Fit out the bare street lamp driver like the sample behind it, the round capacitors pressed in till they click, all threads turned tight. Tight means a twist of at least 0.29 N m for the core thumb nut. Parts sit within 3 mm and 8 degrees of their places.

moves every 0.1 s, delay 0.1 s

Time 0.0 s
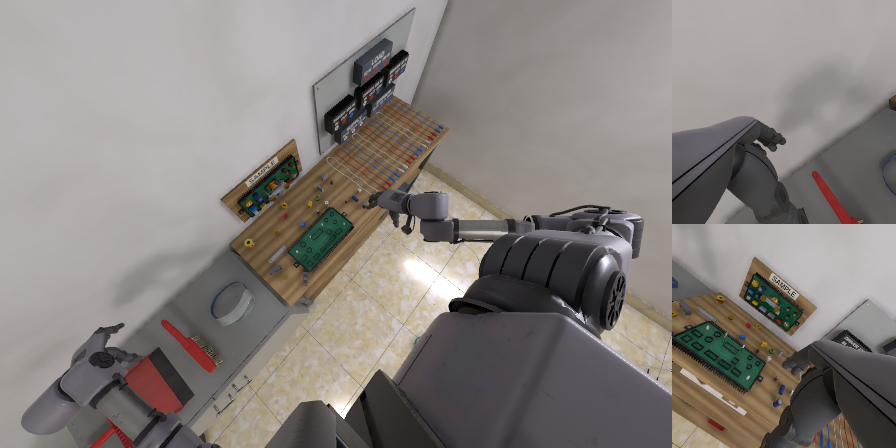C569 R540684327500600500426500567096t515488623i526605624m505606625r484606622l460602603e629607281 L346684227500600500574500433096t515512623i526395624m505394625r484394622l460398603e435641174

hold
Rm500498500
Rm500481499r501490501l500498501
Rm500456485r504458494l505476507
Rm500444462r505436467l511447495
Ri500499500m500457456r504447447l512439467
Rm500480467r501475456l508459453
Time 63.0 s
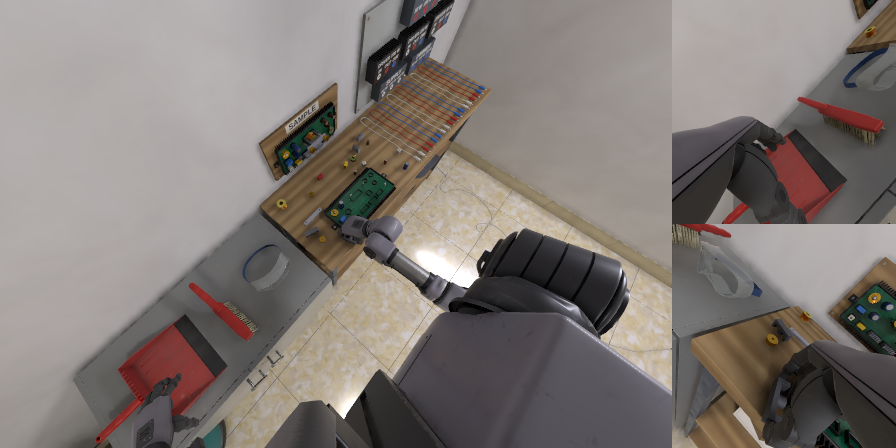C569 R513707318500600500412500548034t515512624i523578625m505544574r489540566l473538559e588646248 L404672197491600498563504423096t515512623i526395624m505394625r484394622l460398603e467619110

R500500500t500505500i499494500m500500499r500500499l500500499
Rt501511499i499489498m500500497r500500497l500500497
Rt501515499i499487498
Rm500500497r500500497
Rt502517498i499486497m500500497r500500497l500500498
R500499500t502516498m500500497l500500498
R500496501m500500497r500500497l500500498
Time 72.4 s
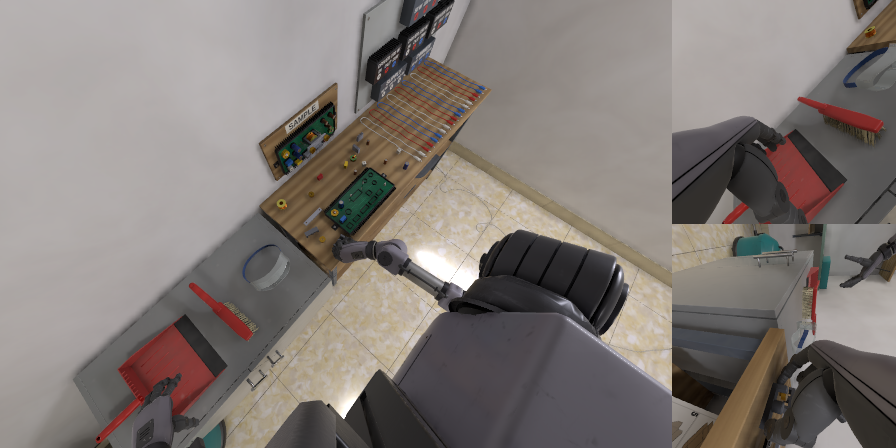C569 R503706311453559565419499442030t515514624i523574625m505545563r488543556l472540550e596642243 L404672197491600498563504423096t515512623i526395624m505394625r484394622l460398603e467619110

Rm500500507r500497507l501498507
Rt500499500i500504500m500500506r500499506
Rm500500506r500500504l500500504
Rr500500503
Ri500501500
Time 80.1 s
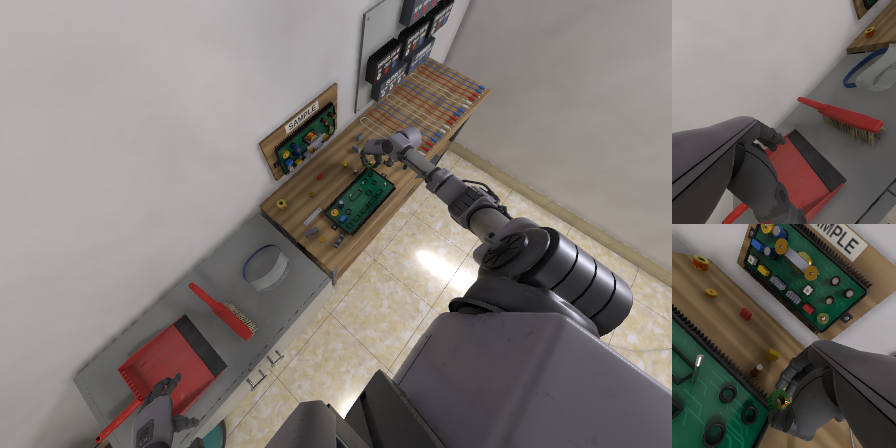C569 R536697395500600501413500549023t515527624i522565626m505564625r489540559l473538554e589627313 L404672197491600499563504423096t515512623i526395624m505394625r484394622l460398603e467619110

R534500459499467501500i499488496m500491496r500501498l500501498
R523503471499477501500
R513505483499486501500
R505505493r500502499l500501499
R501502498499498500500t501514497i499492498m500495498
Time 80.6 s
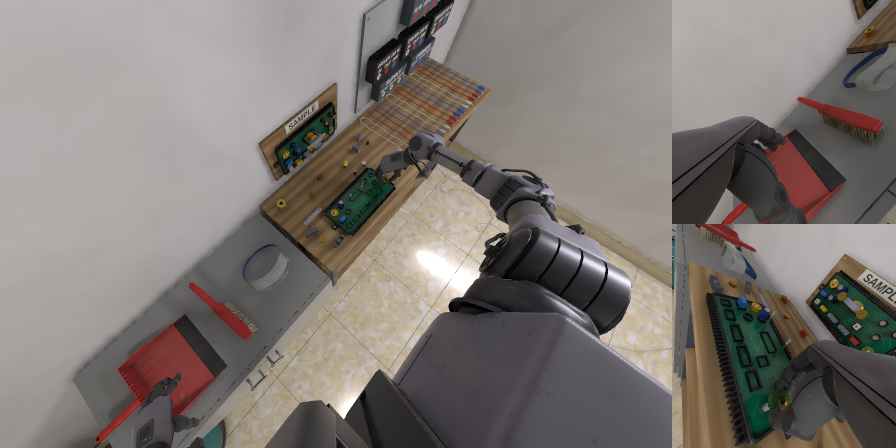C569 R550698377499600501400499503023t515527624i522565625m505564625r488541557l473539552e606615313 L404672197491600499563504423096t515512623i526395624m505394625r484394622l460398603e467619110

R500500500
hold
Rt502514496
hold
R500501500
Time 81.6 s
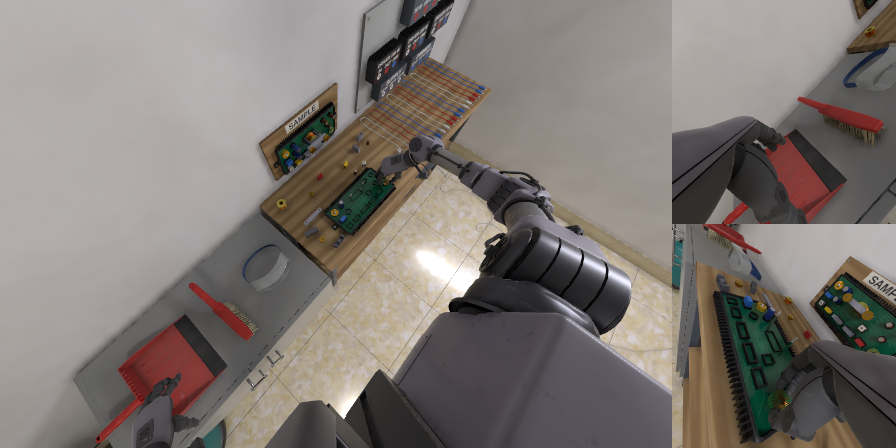C569 R550700377498600502400498502023t515526624i522565626m505564625r488543556l472540551e605617312 L404672197491600498563504423096t515512623i526395624m505394625r484394622l460398603e467619110

R500508500
R500506500
R500504500
hold
hold
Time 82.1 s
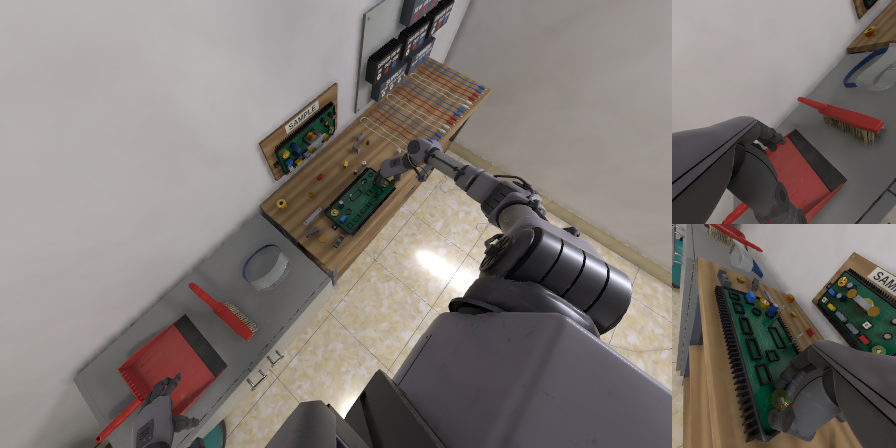C569 R550704377498600502400498502023t515526624i522565626m505564625r488543556l472540551e602620312 L404672197491600498563504423096t515512623i526395624m505394625r484394622l460398603e467619110

hold
Rt501507499i500496499m500497499
Rt500499500i500499500m500499500
R500499500i500501500m500501500
hold
Rt500500499i500501500m500502500
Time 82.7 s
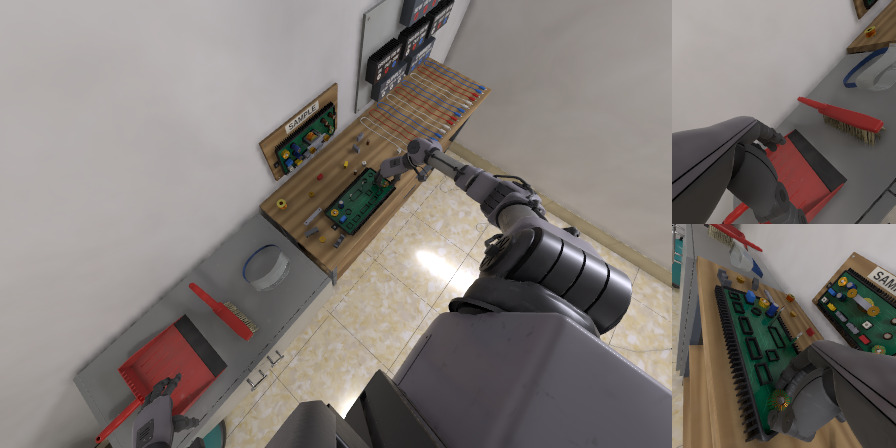C569 R550703377498600502400498502026t515524624i522566626m505565625r488543556l472540551e602619312 L404672197491600498563504423096t515512623i526395624m505394625r484394622l460398603e467619110

Rt500499500i500501500
Rt500497500i500504500m500504500
Rt500497500
Rt500498500i500504500m500503500r500499503l500499502
Rt500501500r500499505l500499504
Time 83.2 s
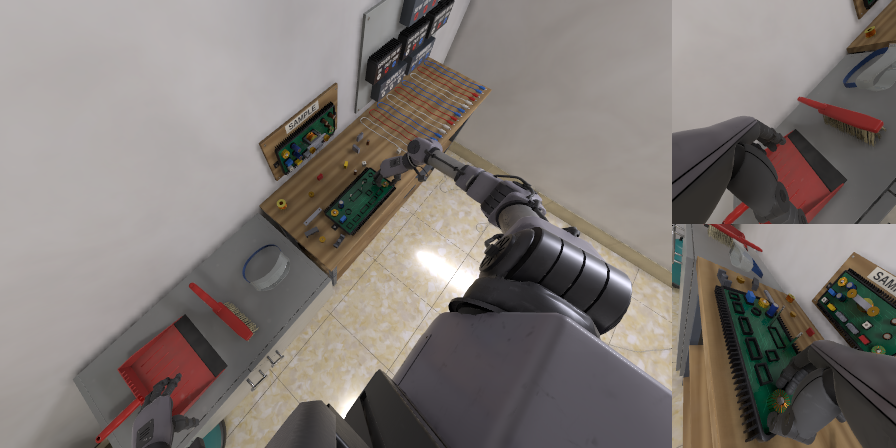C569 R550703377498600502400498502032t515522624i522569626m505569625r488543556l472540551e602619312 L404672197491600498563504423096t515512623i526395624m505394625r484394622l460398603e467619110

Rt500501500m500501500r500499505l500499504
Rr500499505l500499505
R500499500r500499505l500499504
Rr500499504l500499504
R500496502500502500500r500499503
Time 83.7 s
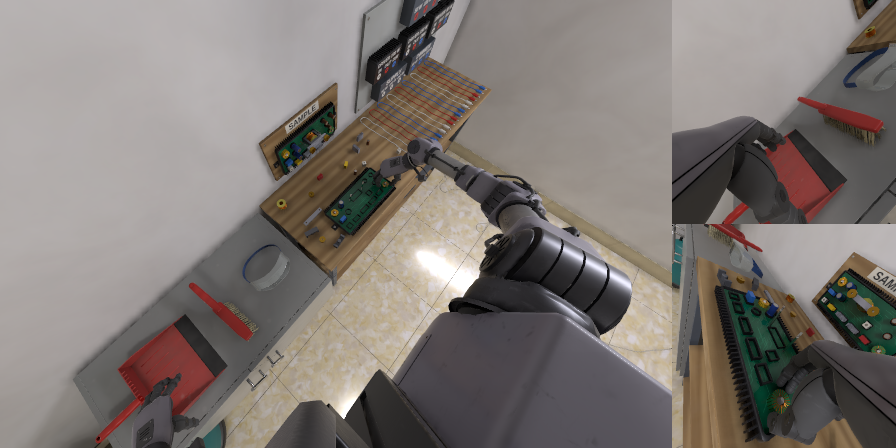C569 R550703377498600502400498502034t515522624i523571626m505571625r489541563l473538557e602619312 L404672197491600498563504423096t515512623i526395624m505394625r484394622l460398603e467619110

R501491506500504500500
R503488520499512500500
R506488540499525500500
R508489556499535499500
R509490562499540499500
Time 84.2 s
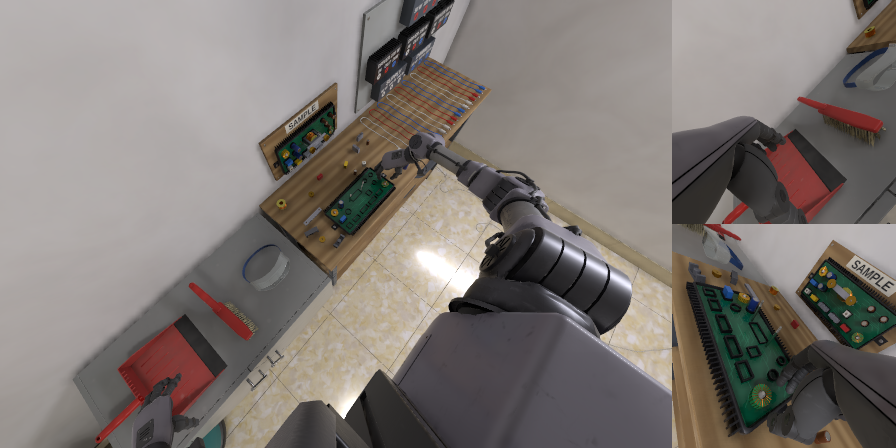C569 R551699385499600501402498520034t515522624i523571626m505571625r489540566l473538559e602617314 L404672197491600498563504423096t515512623i526395624m505394625r484394622l460398603e467619110

R507495553500534499500
R504501535500523499500
R501504517501512499500
R501503506501505499500
hold
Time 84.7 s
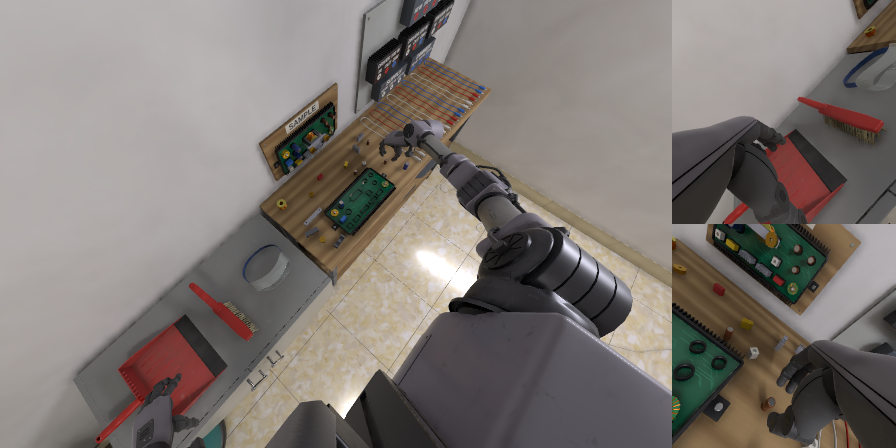C569 R554697408500600499424500565034t515522624i523572626m505571625r489540566l473538559e589621319 L404672197491600498563504423096t515512623i526395624m505394625r484394622l460398603e467619110

hold
hold
R499509499t500503500i500495499m500497500
R498517498t500504500i499493499m500495500
R497518497
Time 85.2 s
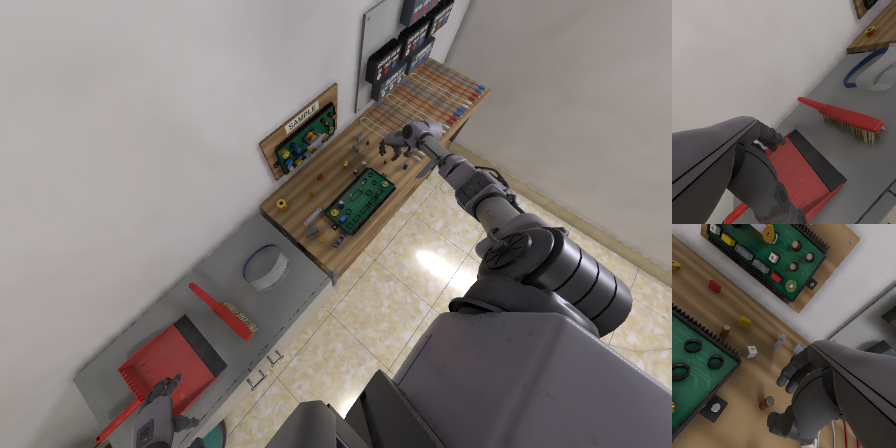C569 R554698408500600500425500566033t515523624i523571626m505570625r489540566l473538559e588622319 L404672197491600499563504423096t515512623i526395624m505394625r484394622l460398603e467619110

R497513497t500504500i500496500m500495500
R499506499i500497500m500495500
Rt500503500i500497500m500495500
Rt500503500i500496500m500495500
Rt500504500i500496500m500495500
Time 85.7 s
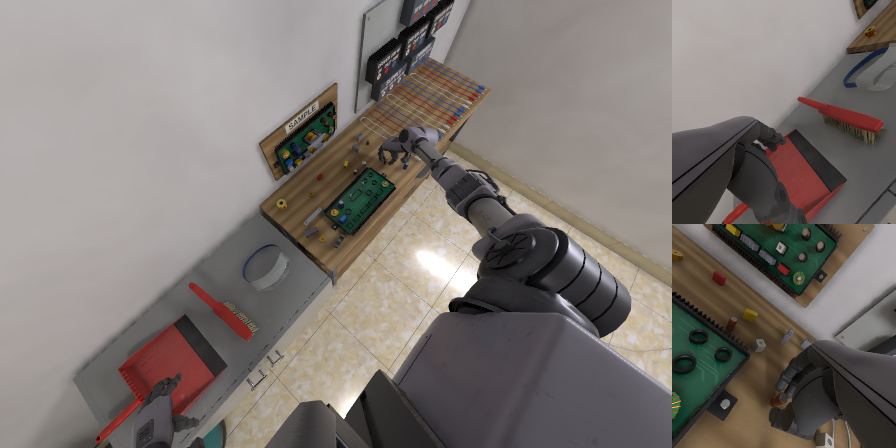C569 R553704407500600500424500566020t515528624i522563625m505562625r489540566l473538559e583623319 L404672197491600498563504423096t515512623i526395624m505394625r484394622l460398603e467619110

Rt500504500i500496500m500495500
Rt500504500i500496500m500495500
Rt500504500i500496500m500495500
Rt500504500i500496500m500495500
Rt500501500i500499500m500499500
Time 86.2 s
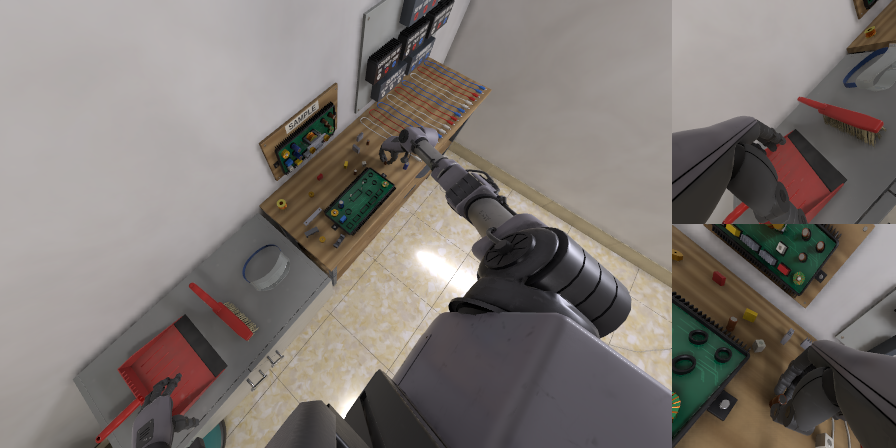C569 R553704407500600500424500566009t515533624i521557625m505556626r489540566l473538559e583623319 L404672197491600498563504423096t515512623i526395624m505394625r484394622l460398603e467619110

Rt501511497i500496498m500495497r500500499l500500499
R500496499t502521492i499491496m500491494r500500497l500500497
R497491497501500501500t503529487i499487494m500487492
R487487486504500504500t503527489r500500497
R475487472505500506500i499486494m500487493r500500497l500500498
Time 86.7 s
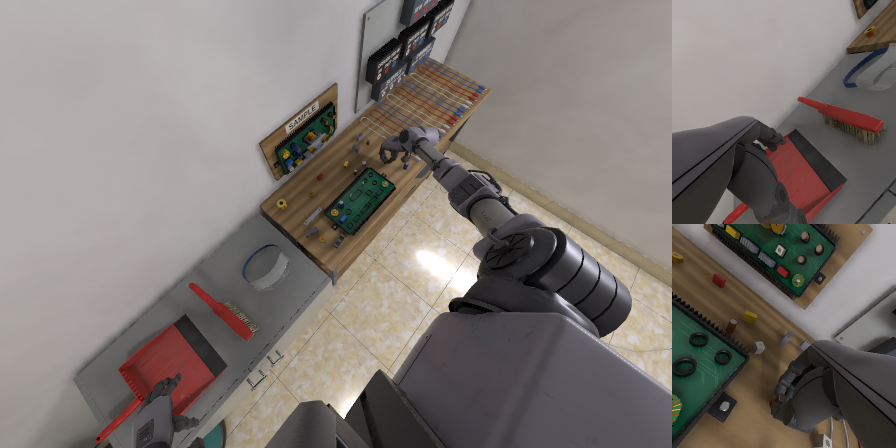C569 R553702406500600500424500566005t515536624i521556625m505554625r489540563l473538557e586623318 L404672197491600499563504423096t515512623i526395624m505394625r484394622l460398603e467619110

R467490461506500508500m500486493l500500498
R464492460507500509500t502525489r500500497l500500498
R473497471505500507500r500501497l500500498
R484502483503500504500
R493502494501500502500t502522491i499487495m500488493r500501497l500501498
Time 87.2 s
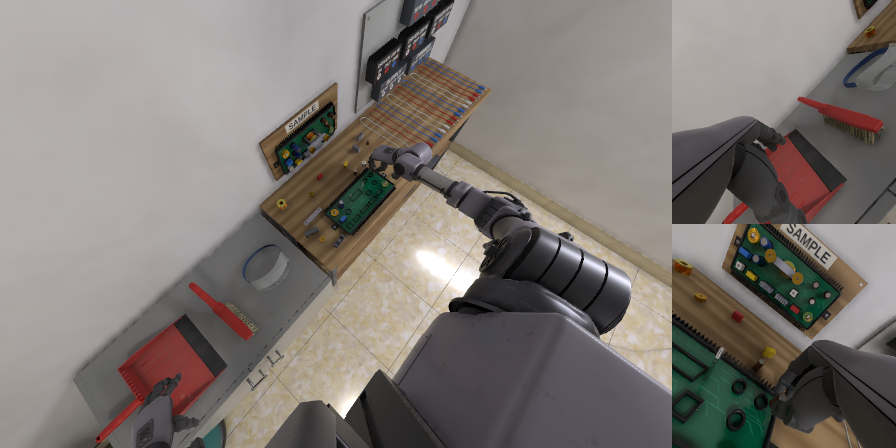C569 R538697390488599511426484565004t516536624i521557625m505554625r489540559l473538554e601627304 L404672197491600498563504423096t515512623i526395624m505394625r484394622l460398603e467619110

R498501498t501517494i499490496m500490495r500501498l500501498
hold
Ri499489496r500501499l500501499
Rr500501499l500501499
R500502501499500500500
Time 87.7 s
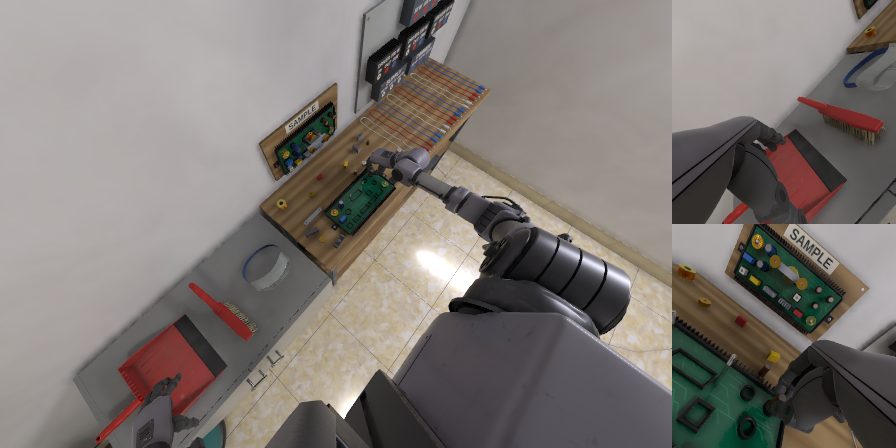C569 R536698389486598512426482565005t515535624i521557625m505554625r488542556l473539552e601628302 L404672197491600498563504423096t515512623i526395624m505394625r484394622l460398603e467619110

R500504501499500501500
R499504501499500501500
R500504500
R501503499
R502502499499500499500
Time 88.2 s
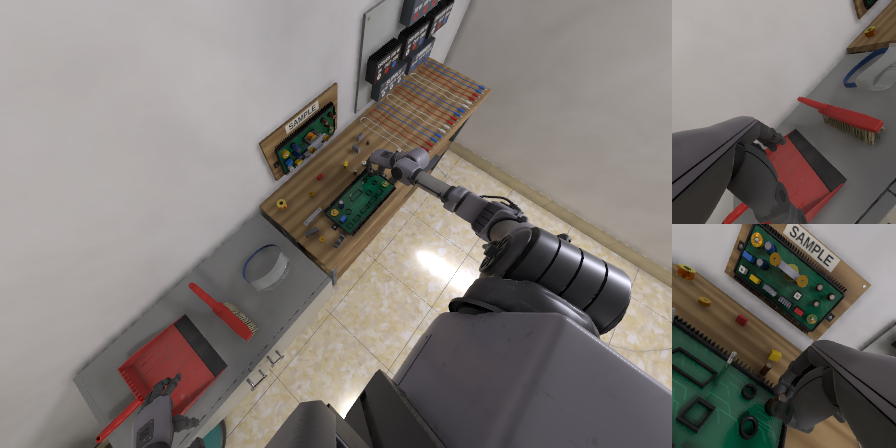C569 R536700389486598510426482565005t515535624i521556625m505554625r488543556l472539551e599629303 L404672197491600498563504423096t515512623i526395624m505394625r484394622l460398603e467619110

R500502500496500496500
R498503502494500493500
R497504502494500492500
R498505502495500494500
R499507501497500497500t500519493l500501500
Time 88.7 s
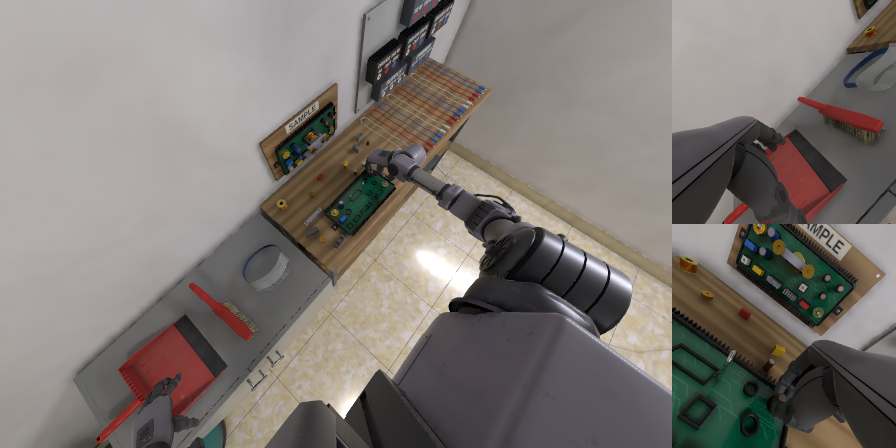C569 R536701389493600504425492566005t515535624i521556625m505554625r488543556l472539551e595630304 L404672197491600498563504423096t515512623i526395624m505394625r484394622l460398603e467619110

R500509500t501522491i499488495m500489494
R500511498t501525490i499487495m500488494
R500511499t503527489m500488494
R501512498t503527488
Rm500489494
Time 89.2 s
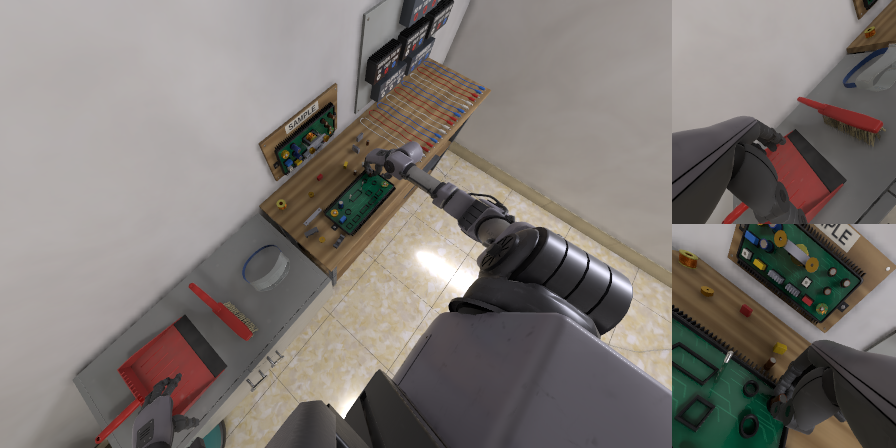C569 R535702390496600502425496566004t516534624i521555624m505552624r488543556l472540551e592631305 L404672197491600499563504423096t515512623i526395624m505394625r484394622l460398603e467619110

R501511498
hold
R501510498t502521493i499491497m500492496
R501505498t500507498i500497499m500497499
R500500498t500499500i500501500m500501500
R500500499
R501500500t500499500i500501500m500501500
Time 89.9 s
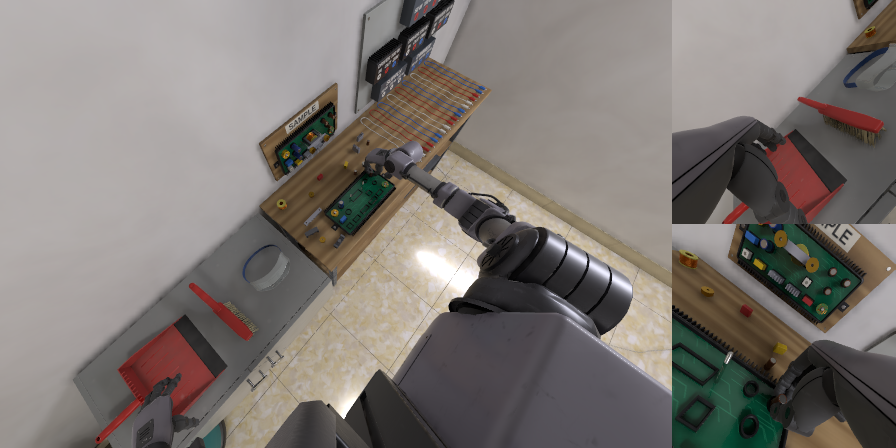C569 R536701390496600501425496566007t516532624i521556625m505553624r488543556l472540551e593631305 L404672197491600499563504423096t515512623i526395624m505394625r484394622l460398603e467619110

R500499500
R500498500t500497500i500502500m500503500
R502495501t500493500i501508500m500510500r500499503l500499502
R505491504501502499500t499491501i501513500m500517500r500499505l500499504
R517491515502506498500t499495500i501510500m500513500r500499505l500499504
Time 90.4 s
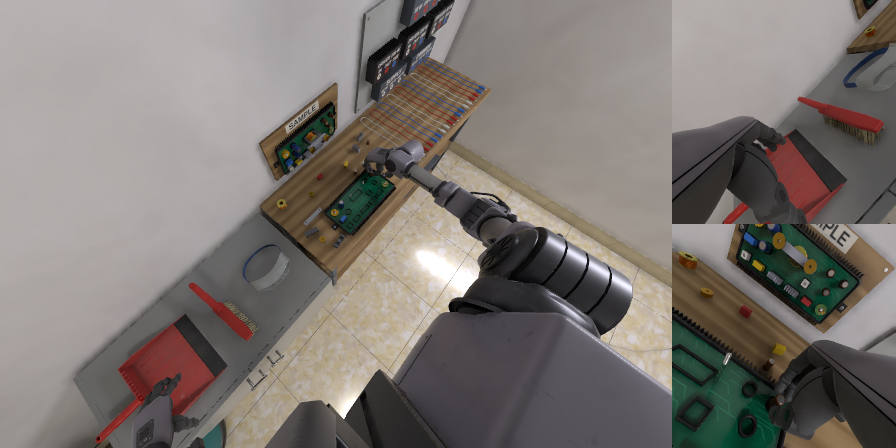C569 R536701390496600501425496566014t516529624i522559625m505557624r488543556l472540551e594630306 L404672197491600498563504423096t515512623i526395624m505394625r484394622l460398603e467619110

R528493526503509497500i500505500m500506500r500499506l500499505
R537495534504512497500t500501500m500500501r500499505l500499504
R540497536504514496500r500499504l500499504
R542499538504515495500r500499503l500499502
R540498538505514495500t500501500
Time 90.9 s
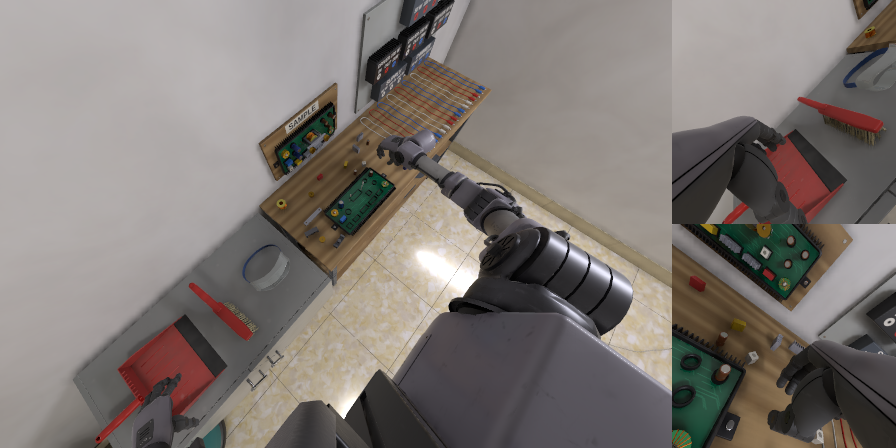C569 R553697405503600507439496579029t515525624i522569625m505568625r489541565l473538559e595626310 L404672197491600499563504423096t515512623i526395624m505394625r484394622l460398603e467619110

R540498537505514495500
R537500534504513495500
R525504524502509496500
R513506513502505497500
R504505504
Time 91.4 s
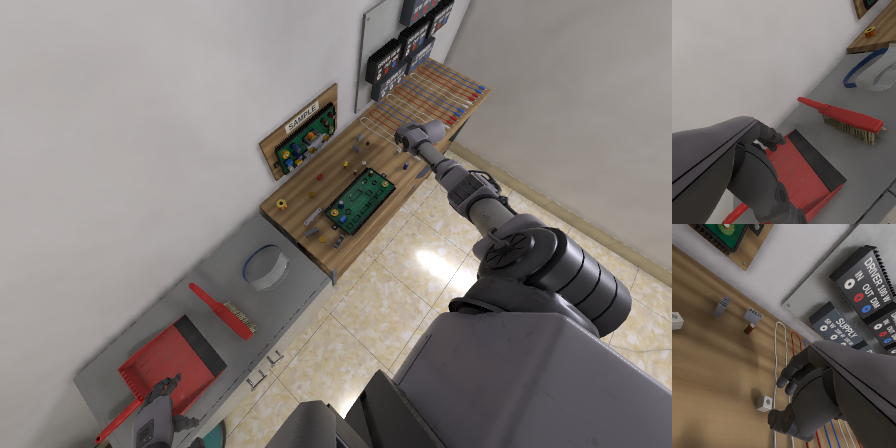C569 R570697422512599511457495590028t515525624i522569625m505568625r489540566l473538559e584623319 L404672197491600499563505423096t515512623i526395624m505394625r484394622l460398603e467619110

hold
R500500501
R500500501
hold
R500502500t500502500m500498500
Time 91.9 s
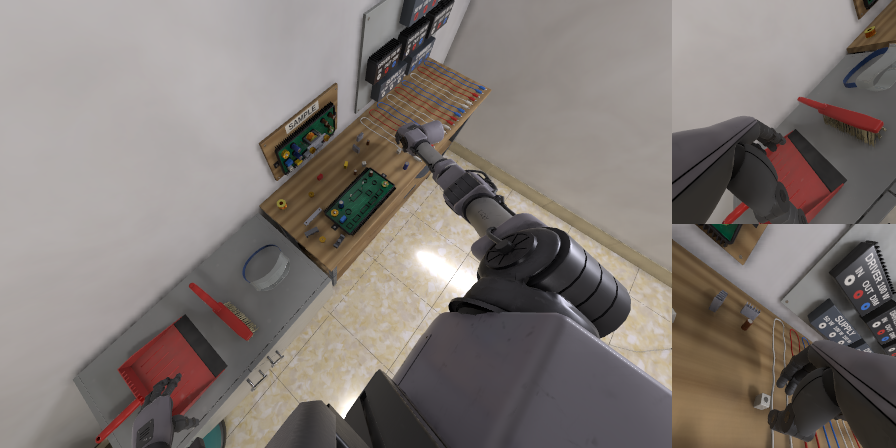C569 R571698423513598512457495590028t515525624i522569625m505568625r489540566l473538559e582623320 L404672197491600499563504423096t515512623i526395624m505394625r484394622l460398603e467619110

R499509501t500505500i500496500m500495500
R498516501500501500500m500495500
R498517501t500504500m500494500
R498513500t500504500i500496500m500494500
R500507500t500504500i500496500m500494500
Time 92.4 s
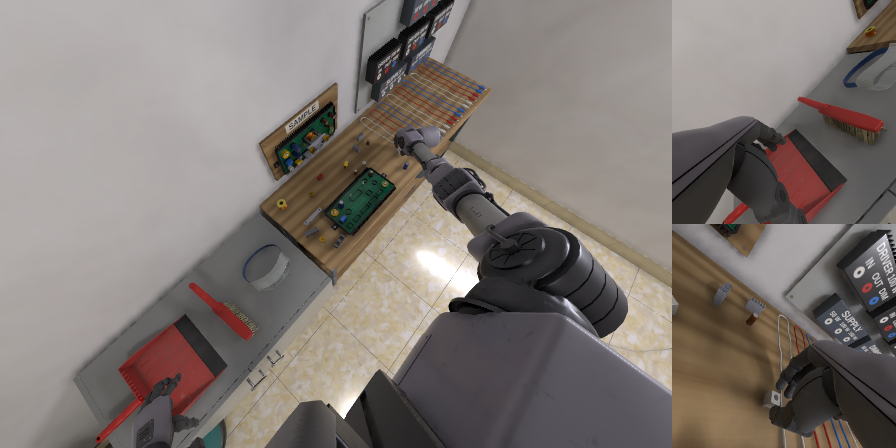C569 R571704423513598512458494591018t515530624i522565625m505562626r489540566l473538559e575623322 L404672197491600498563504423096t515512623i526395624m505394625r484394622l460398603e467619110

Rt500504500
Rt500504500i500496500
Ri500500501
Rt501509497i500496499m500495498r500500499l500500499
Rt502519492i499491496m500490495r500500497l500500497
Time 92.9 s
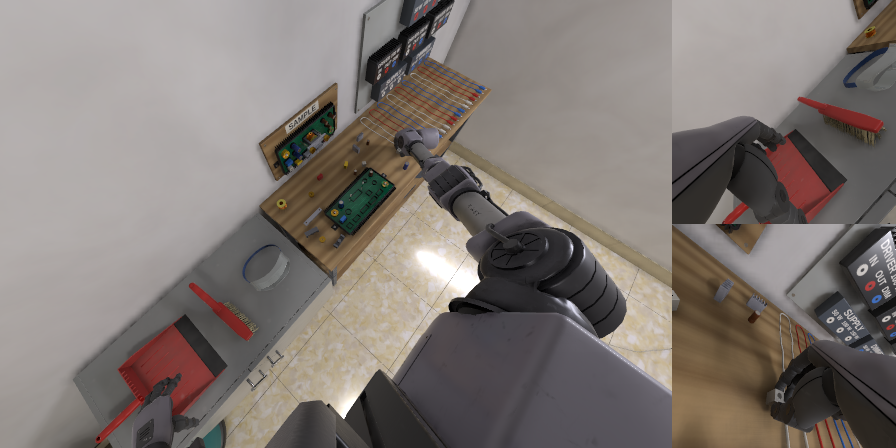C569 R571705423513598512458494591011t515534625i522562626m505557626r489540566l473538559e572622324 L404672197491600499563504423096t515512623i526395624m505394625r484394622l460398603e467619110

Rt503526488i499485494m500487493
R500499500t503522490m500491495r500500497
R499493498500502500500i498481493m500494497r500500497l500500498
R497487495500504500500t504520492i498480493m500495498l500500498
R493485487501509500500t503513496i499484495m500499500r500500497l500500498
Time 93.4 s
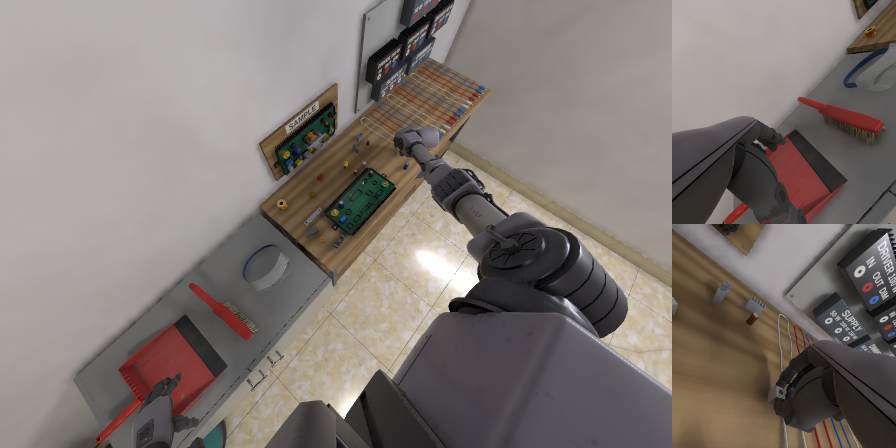C569 R570703422513598512460495591001t514540622i522564626m505549622r489540562l473538556e574623322 L404672197491600499563504423096t515512623i526395624m505394625r484394622l460398603e467619110

R488484481503514500500t503512496r500500497l500501498
R484484478504517500500t503514495l500501498
R482484476504519500500t503516494i499484494m500498499r500501497l500501498
R475482467505527499500t503519493i498482494m500496499l500501498
R468482456506534498500t503519492
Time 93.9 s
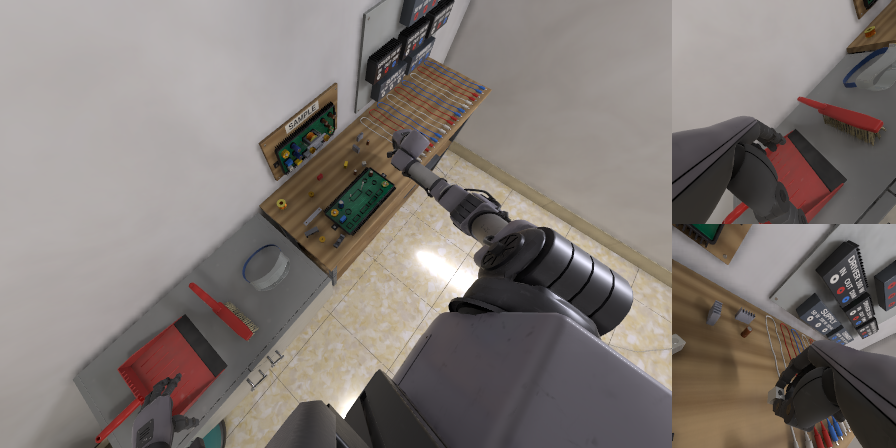C569 R563695412518598513487490599002t515539623i522563626m505549622r488541558l473539553e588630309 L404672197491600498563504423096t515512623i526395624m505394625r484394622l460398603e467619110

R463488448507538498500r500501499
R463497448506537497500t503517494i499485495m500498499r500502499l500501499
R461503447505538495500t503514495i499486495m500499499
R461508448503538494500t503511496i499488496m500500499
R461514450502538494500t503509497i499489496m500501500
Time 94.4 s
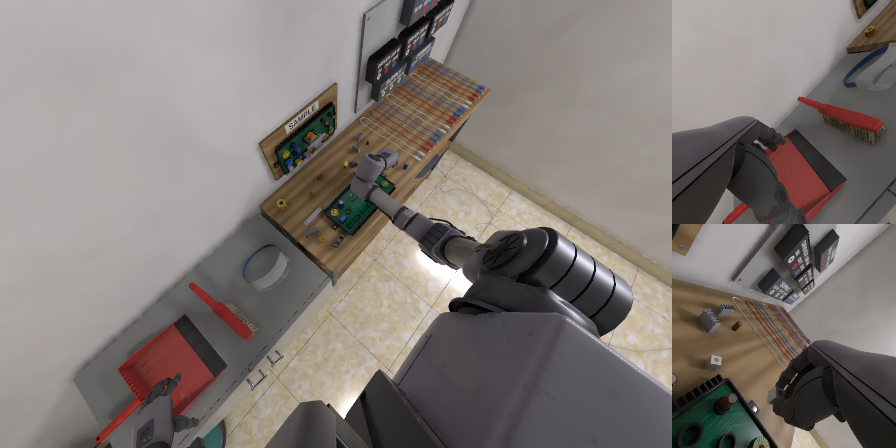C569 R546691385530595508549477584002t515539623i522563626m505548623r488543556l472540551e570644294 L404672197491600498563504423096t515512623i526395624m505394625r484394622l460398603e467619110

R464517454502535494500t502507498i499490497m500502501
R473517466501525495500t502508498i499487496
R484515479500515496500t502511496i499485495m500499500
R494509491
Ri499489496
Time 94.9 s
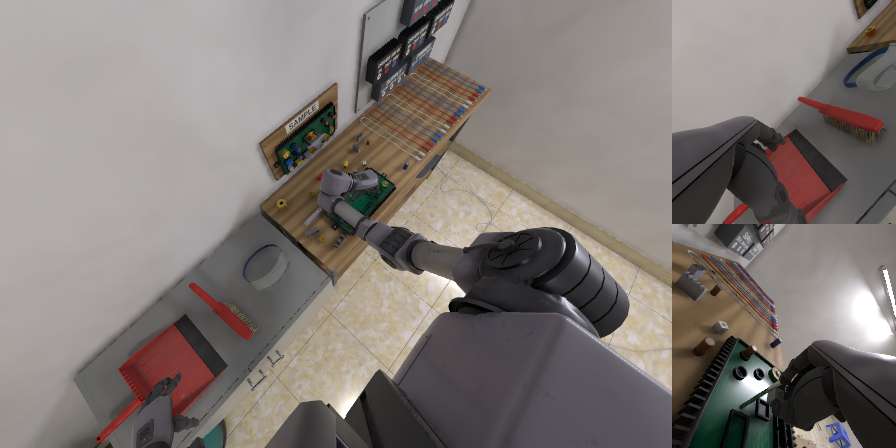C569 R533699367539592496579469553004t515537624i522562626m505549623r488543556l472540551e542645290 L404672197491600498563504423096t515512623i526395624m505394625r484394622l460398603e467619110

Rt502511497i499489497
Rm500501500
R499501500i499488496
R499503499501497501500t502510497i499490497
R499505498501495502500t502507498i499491497m500501501
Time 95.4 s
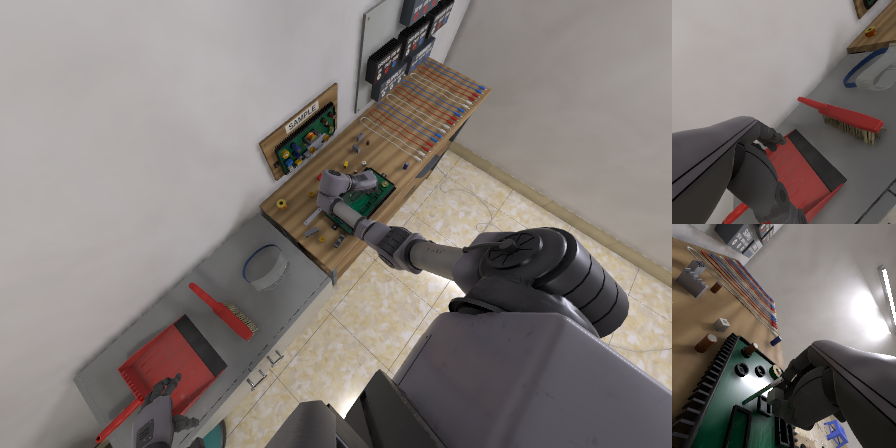C569 R533699367539592496579469553004t515537624i522562626m505550623r488543556l472540551e540644290 L404672197491600498563504423096t515512623i526395624m505394625r484394622l460398603e467619110

R501506497501496502500t502506498i499492497
R500504500t502505499i499493498m500502501
R497502501t502504499m500500499r500500501l500500501
R496500500500500501500r500499502l500499502
R498501499500500504500
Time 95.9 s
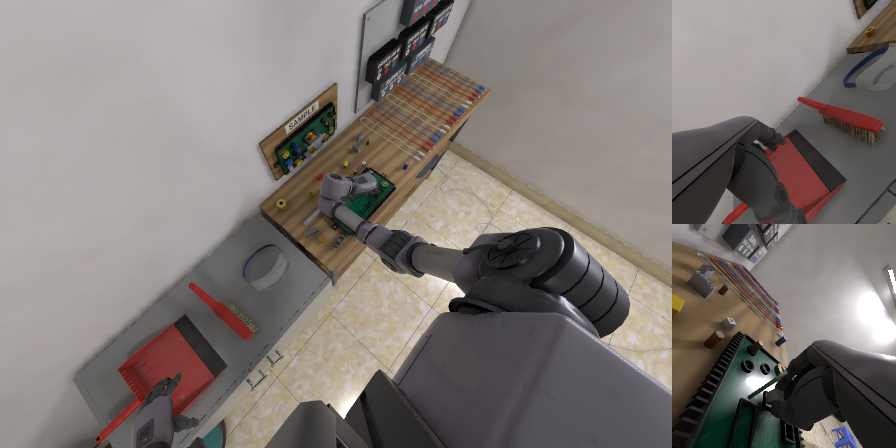C569 R532701366537593499577470557006t515535625i522562626m505551624r488543556l472540551e542645288 L404672197491600498563504423096t515512623i526395624m505394625r484394622l460398603e467619110

R502502500499500507500t501506498i499493498
R503503500499500510500t501508497i499492497m500499500
R503503500499500511500t501509497i499491497r500501499l500501499
R504505500500500509500t502510497i499490497m500498500
R503506501500500506500t502514496i499488496m500496498
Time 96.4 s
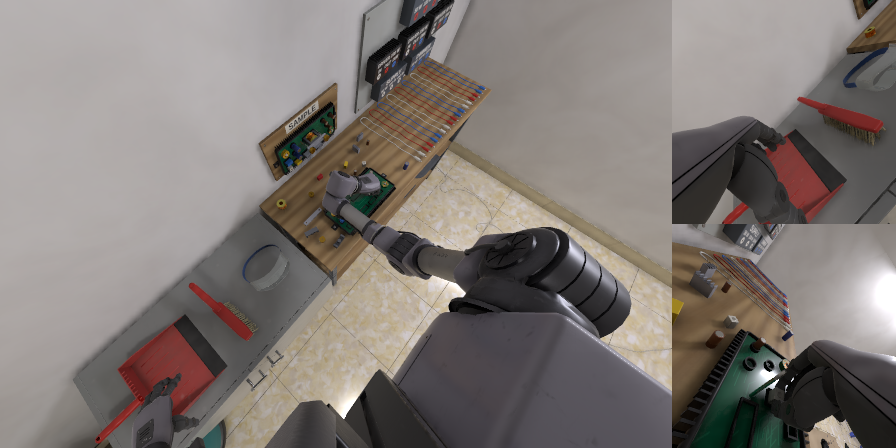C569 R533702366523597497580483557005t515536624i522562626m505550623r488542557l472540552e547647287 L404672197491600499563504423096t515512623i526395624m505394625r484394622l460398603e467619110

Rt503515495i499487496m500495498r500500499l500500499
R500504500t503514495m500497498
Rt504512496i499489496
Rt504511497i499489497m500498499
R500503500t503507498i499493498m500499500
R500501500t501502500i500498500
R500500500t499500500i500500499m500500499
R500500500t500499500i500501500m500501500
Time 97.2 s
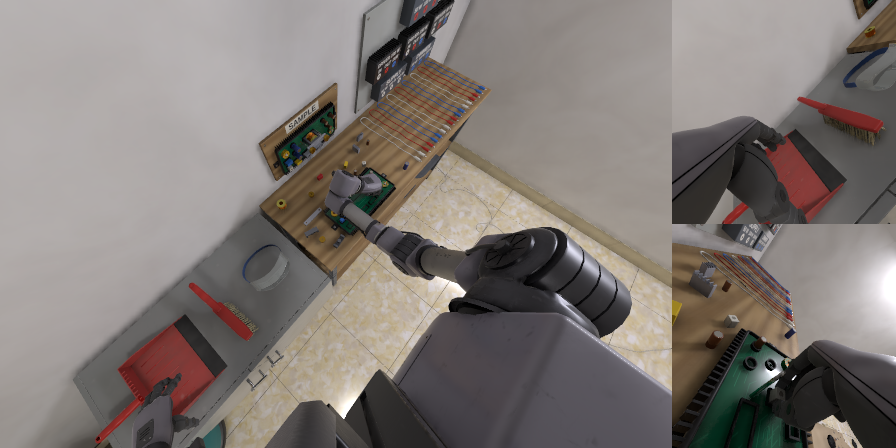C569 R533703366519598498581486557004t514537624i522563626m505549624r488543556l472540551e550647287 L404672197491600499563504423096t515512623i526395624m505394625r484394622l460398603e467619110

R500499500
Rt500499500i500501500m500502500
R501497500t500497500i500503500m500504500
R501491498500498500500t500492500i501506499m500511501r500499503l500499503
R502482494500493500500t501492500m500514501r500499505l500499504
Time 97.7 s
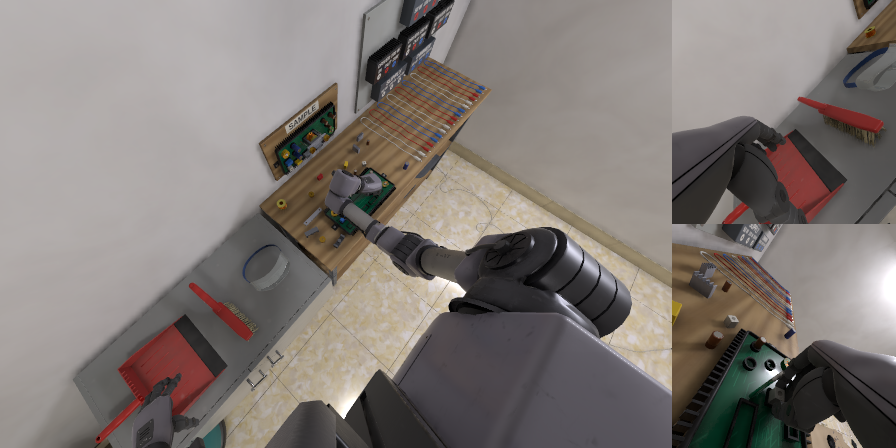C569 R533702366519598497581486557008t514535624i522565626m505551623r488543556l472540551e550647287 L404672197491600498563504423096t515512623i526395624m505394625r484394622l460398603e467619110

R506471483501481501500i500502499m500512501r500499505l500499504
R506463476501470502500i500499500m500507501r500499506l500499505
R493468482501464502500i500497500r500499505
R473479499502461502500r500499504l500499504
R456491515502461503500
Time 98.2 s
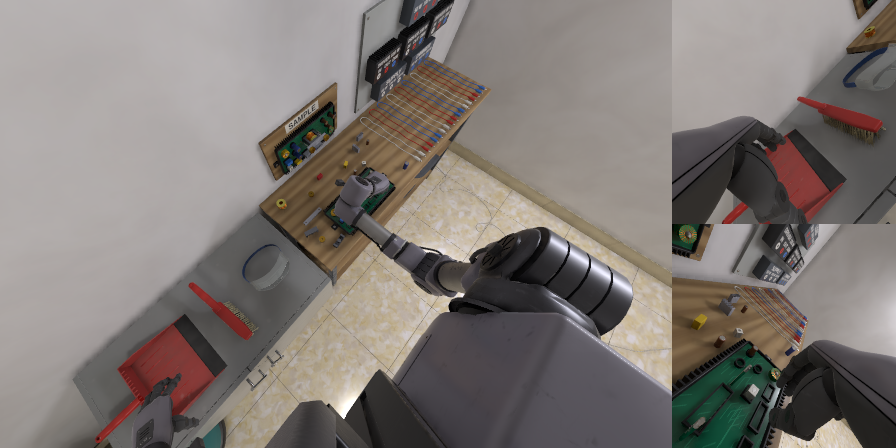C569 R533688359516599506554486583025t515527624i522568625m505566625r489541564l473538558e565651274 L404672197491600498563504423096t515512623i526395624m505394625r484394622l460398603e467619110

R448500522501460503500
R447507528500460503500
R449512532500460504500
R451514535500460504500
R452515535499460504500
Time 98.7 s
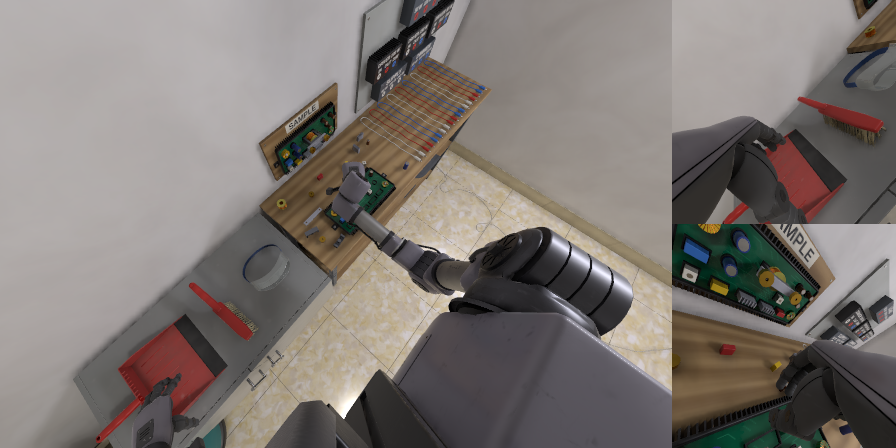C569 R508689371504599514486487598025t515527624i522567625m505566625r489540566l473538560e562650278 L404672197491600498563504423096t515512623i526395624m505394625r484394622l460398603e467619110

R451516535498461504500
R454516533498464504500
R467513524499474503500
R481510512500485502500
R493507503
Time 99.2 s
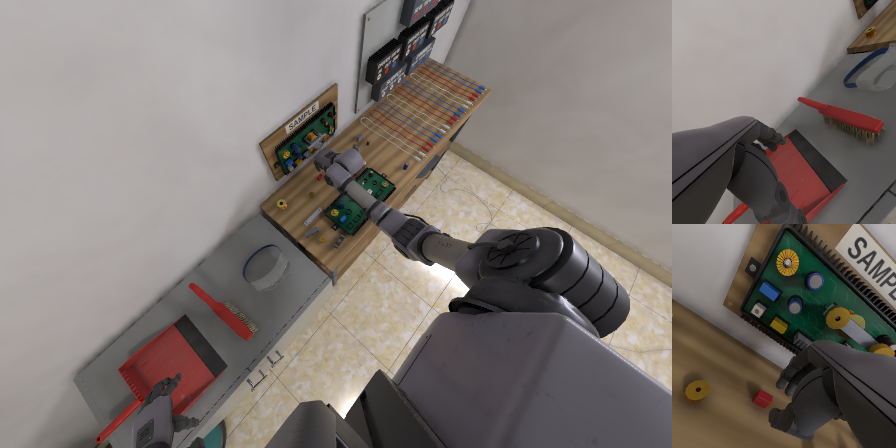C569 R484696387491599510431487571025t515527624i522567625m505566625r489540566l473538560e550643298 L404672197491600499563505423096t515512623i526395624m505394625r484394622l460398603e467619110

R498503501
hold
hold
R498509499500498500500t500501500i500499500m500499500
R496517497500496500500t500504500i500496500m500496500
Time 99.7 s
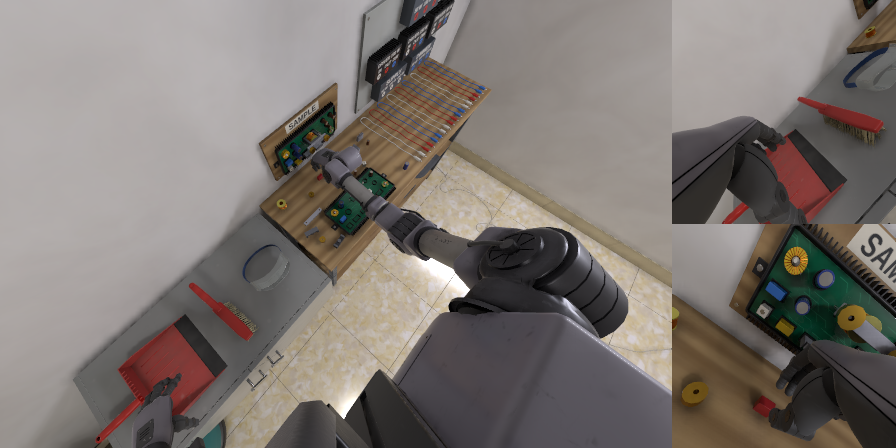C569 R482698388490599510428486568025t515527624i522567625m505566625r489540566l473538560e548641300 L404672197491600499563504423096t515512623i526395624m505394625r484394622l460398603e467619110

R496518497
R498512498500499500500t500504500i500496500m500496500
R499507499t500504500i500496500m500496500
Ri500496500m500496500
Rt500503500i500496500m500496500
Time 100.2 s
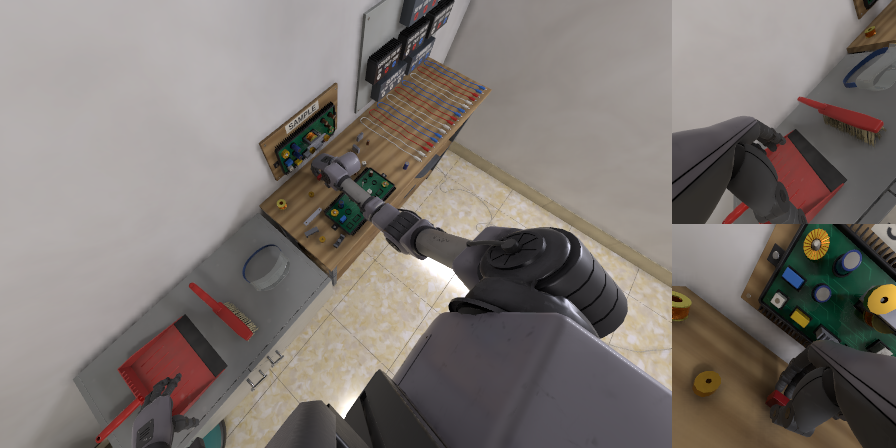C569 R481705386490599509425486565015t515532624i522562625m505561625r489540566l473538560e545641300 L404672197491600498563504423096t515512623i526395624m505394625r484394622l460398603e467619110

Rt500504500i500496500m500496500
Rt500499500i500495500m500498500
Rt501509497i500496498m500496498l500500499
Rt502520492i499492496m500492495r500500497l500500497
R501500500t504529488i499489495m500489494
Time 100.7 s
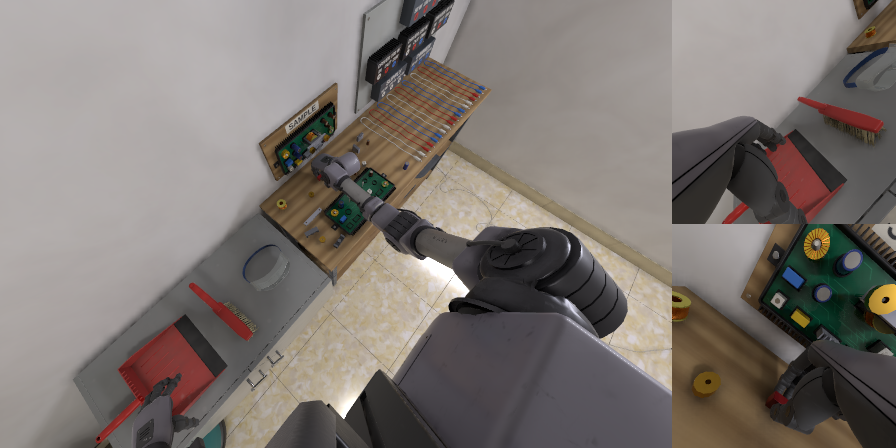C569 R481705387490599509425486565010t515532624i521557626m505558625r489540566l473538560e545641300 L404672197491600498563504423096t515512623i526395624m505394625r484394622l460398603e467619110

R501495500i499488495r500500497
R504490498t503526489r500500497l500500498
R510483489500499499500i499487495m500489494l500500498
R517479479t503525489r500500497l500500498
R523475471500498498500r500501497l500500498
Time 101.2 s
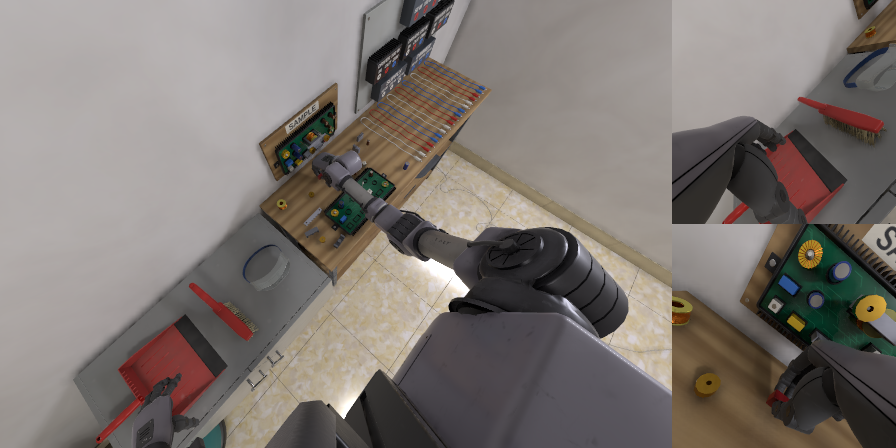C569 R483701385490599509425486565007t515536624i521558625m505558624r489540561l473538556e549642298 L404672197491600499563504423096t515512623i526395624m505394625r484394622l460398603e467619110

R524474467499498497500
R520478471r500501497l500501498
R515484478499499499500
R508492488
Rm500488495r500501499l500501498
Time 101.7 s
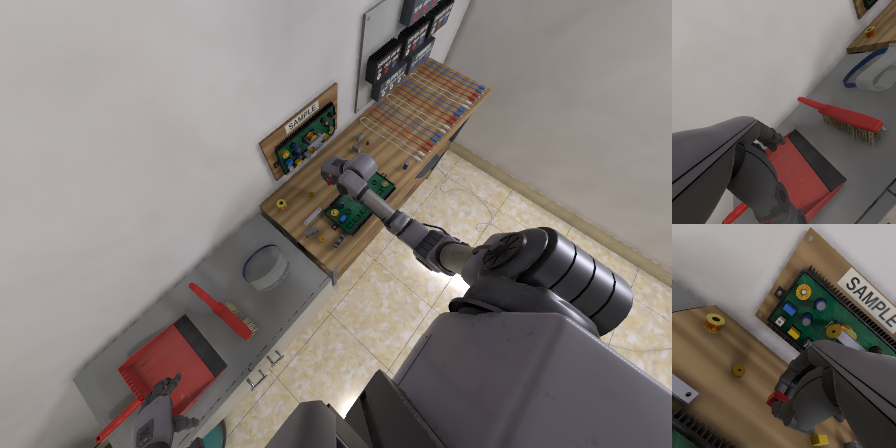C569 R493689370493599509423489563007t515536623i521558625m505558624r488541557l473538553e567646289 L404672197491600498563504423096t515512623i526395624m505394625r484394622l460398603e467619110

hold
hold
hold
hold
B500496500
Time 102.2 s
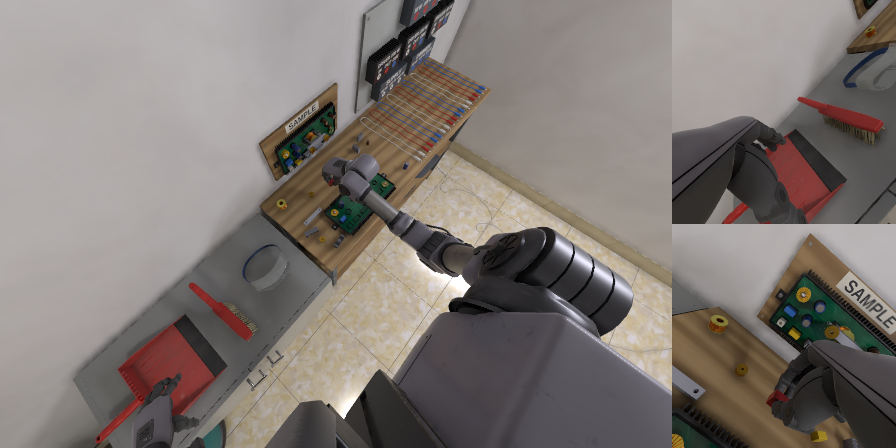C569 R494689369493599508423489563007t515536623i521558625m505558625r488542556l472539551e568646289 L404672197491600498563504423096t515512623i526395624m505394625r484394622l460398603e467619110

B500485500
B500470500
B500455500
B500445500
B499443500
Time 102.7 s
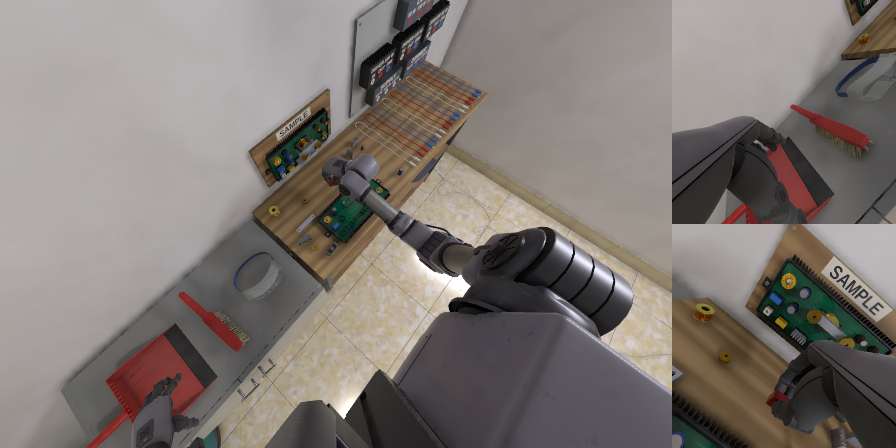C568 R499692370493599509423489563007t515536623i521558625m505558625r488542556l472539551e571650287 L407675198491600499563504422096t515512623i526395624m505394625r484394622l460398603e468622109

B499446500
B500453500
B500465500
B500481500
hold
